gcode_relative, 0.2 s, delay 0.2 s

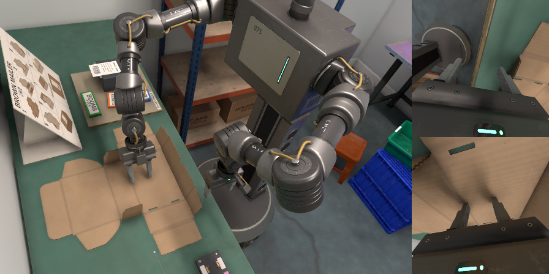R 560 -25 17, 7 36 -93, -98 19 0, 50. L 382 178 56, 0 0 -100, 98 -18 0, 80. Camera 859 498 973, -48 -44 -76, -79 59 16

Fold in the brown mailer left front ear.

T1 G91 G1 X0.0 Y-0.1 Z0.0 A0.0 B0.0 C0.0 S50.0
T2 G91 G1 X2.2 Y0.2 Z0.2
